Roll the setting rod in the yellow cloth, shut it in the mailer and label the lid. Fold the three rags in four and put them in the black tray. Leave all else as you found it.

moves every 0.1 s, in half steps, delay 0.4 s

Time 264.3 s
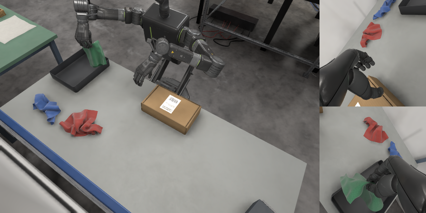C553 R402703509506597522482523404000t515535625i521549625m505550626r488547622l473549610e388694585 L483718458500600500586500552061t515491624i521415626m504416625r487415622l472413609e579696464

R461510543509524498500e495494538
R462514542509524498500e498496538
R470510536506520500500
R478506526503516500500
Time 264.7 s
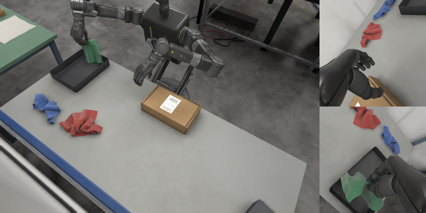C553 R394705518512596526465528411000t515535625i521549625m505550626r488547622l473549610e387693593 L483718458500600500586500552061t515491624i521415626m504416625r487415622l472413609e579696464

R490506516503508500500
hold
hold
hold
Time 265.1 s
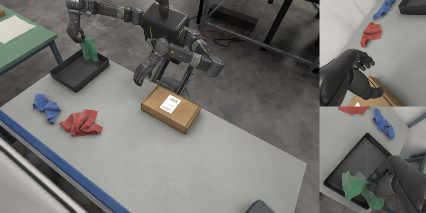C553 R386707526518594528451533420000t514535625i521549625m505550626r488547622l473549610e386692600 L483718458500600500585500552061t515491624i521415626m504416625r487415622l472413609e578697464

R501496502
hold
hold
hold
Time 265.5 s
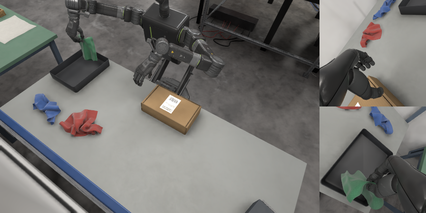C553 R385708528519594529448534422000t514535625i521549625m505550626r488547622l473549610e386693601 L483718458500600500585500552061t515491624i521415626m504416625r487415622l472413609e578697464

hold
R503498500
hold
R503498500
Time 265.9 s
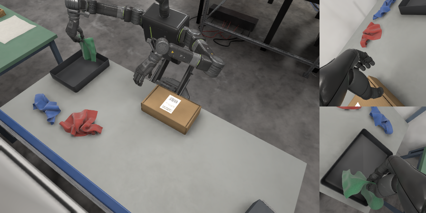C553 R385708528519594529448534422000t514535625i521549625m505550626r488547622l473549610e386693601 L483718458500600500586500552061t515491624i521415626m504416625r487415622l472413609e578697464

hold
hold
hold
hold
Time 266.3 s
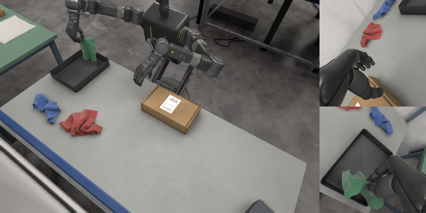C553 R385708528519594529448534422000t514535625i521549625m505550626r488547622l473549610e386693601 L483718458500600500586500552061t515491624i521415626m504416625r487415622l472413609e578697464

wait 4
R503506500 L496496501500504500500
R503518500502500499500 L488496502500508500500
R502532499503500497500 L480494501500514503500
R500538497505500496500 L474494501500518503500
R502540496 L474492501500518503500
R500538494503500497500 L474494501498518504500
R496534493503500497500 L476492502498518504500
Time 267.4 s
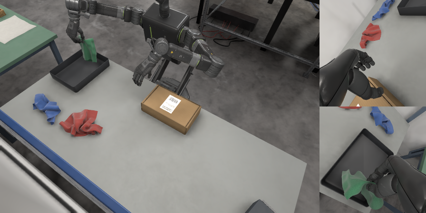C553 R385710528519594529448535422000t514535625i521549625m505550626r488547622l473549610e386694601 L482718458500600500587500550061t515491624i521415626m504416625r487415622l472413609e577697464

R494530490505500496500 L474492501500516503500
R490526482 L474492501500516503500
R484526474504500499500 L474494501500516503500
R480524470504500499500 L477494501498516504500
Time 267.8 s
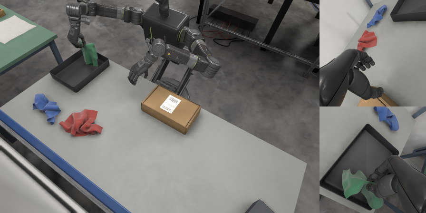C553 R385719527521592532449538423000t514535625i521549625m505550626r488547622l473549610e385697602 L476717458498600500593502538061t515491624i521415626m504416625r487415622l472413609e573697463

R480524467503500497500e503500466 L477494501498516504500
R480520467502500499500 L480492501500516503500e480498498
R481520469502502499500 L480492501500516503500e479494500
R484522472502500499500 L480492501500514503500
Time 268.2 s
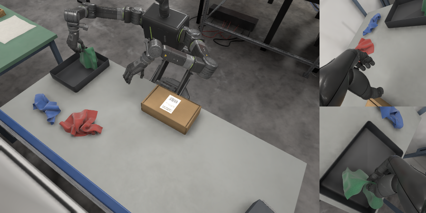C553 R382725523523591535450541424000t514535625i521549625m505550626r488547622l473549610e385699598 L470715458496600500596504527061t515491624i521415626m504416625r487415622l472413609e568698462

R482522473503500500500 L480496501500514503500
R481524471503500500500 L480496501498514501500
R481522471 L482494500498514501500
R481520471502500499500 L483492501500512503500
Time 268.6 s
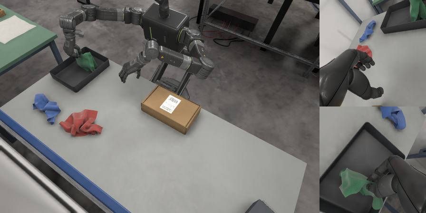C553 R378730516525590537450544425000t514535625i521549625m505550626r488547622l473549610e386700591 L465714458494600500599506515061t515491624i521415626m504416625r487415622l472413609e564698462

R482520473 L484492500500512503500
R488516476 L488494502500510503500
R491510484500500500500 L493496501498508501500
R496502493 L496498501
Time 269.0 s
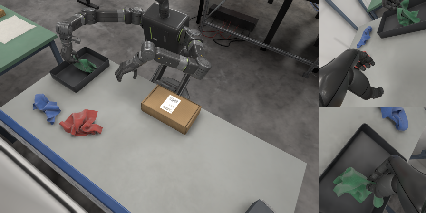C553 R373735510525589538451546426000t514535625i521549625m505550626r488547622l473549610e387701584 L461714458493600500600507505061t515491624i521415626m504416625r487415622l472413609e559698462

hold
hold
L504498502
R503498500
